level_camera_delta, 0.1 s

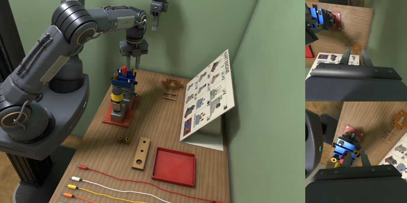R -28 587 853, 0 100 0, 94 0 34, 28. L 61 465 1022, 0 100 0, 19 0 98, 36. Base. Camera 1623, 7 68 73, 99 -10 0

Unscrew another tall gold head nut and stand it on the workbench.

R500518500500502500500 L500500500500500500500 B500500500
